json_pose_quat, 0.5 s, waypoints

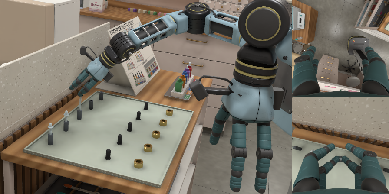R 675 -303 983, 64 -7 -77, -10 -99 0, 23, tips 19 -20 131, 19 20 131, -19 10 132, -19 -9 132. L 358 404 1162, 0 0 -100, 0 -100 0, 112, tips 19 66 131, 19 -66 131, -19 -66 131, -19 66 131. Base. Camera 564 903 1459, -10 -92 -38, -99 6 10
{"right": {"position": [0.675, -0.303, 0.983], "rotation": [0.018, 0.938, -0.049, 0.342], "gripper": 0.023, "thumb": [0.019, -0.020, 0.131], "index": [0.019, 0.020, 0.131], "middle": [-0.019, 0.010, 0.132], "ring": [-0.019, -0.009, 0.132]}, "left": {"position": [0.358, 0.404, 1.162], "rotation": [0.000, -1.000, 0.000, 0.001], "gripper": 0.112, "thumb": [0.019, 0.066, 0.131], "index": [0.019, -0.066, 0.131], "middle": [-0.019, -0.066, 0.131], "ring": [-0.019, 0.066, 0.131]}, "base": [0.000, 0.000, 0.000]}

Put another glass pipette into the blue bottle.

{"right": {"position": [0.599, -0.370, 1.026], "rotation": [0.022, 0.938, -0.056, 0.341], "gripper": 0.024, "middle": [-0.019, 0.001, 0.129], "ring": [-0.019, 0.000, 0.128]}, "base": [0.001, 0.000, 0.000]}
